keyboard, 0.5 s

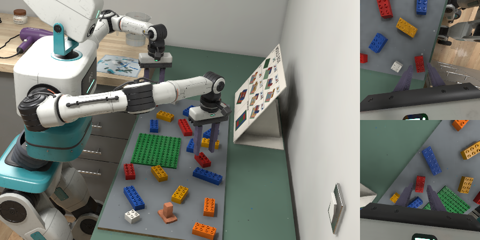R 169 962 1476, 0 100 0, -90 0 -44, 48. L -27 961 1885, 0 100 0, -97 0 -25, 48. Base. Camera 1024, 4 50 87, 100 -9 0

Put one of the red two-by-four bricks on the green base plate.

R> f25 x5 L> f1
